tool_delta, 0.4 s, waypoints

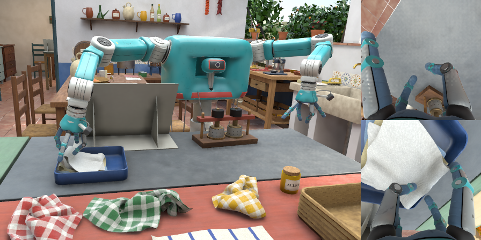R -357 385 968, -23 97 -1, -97 -23 0, 27, tips 0 -20 123, 75 0 122, 0 20 123, -84 0 118. L 533 316 1252, 1 100 0, 24 0 -97, 28, tips 0 21 123, 96 0 108, 0 -20 123, -96 0 108. Base. Camera 452, 1 26 96, 100 -4 0

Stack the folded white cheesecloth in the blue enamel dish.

R499503473501500499501t500500500i500500500m500500500r499500499 L500500500500500500499t500500500i500500500m500500500r501500500
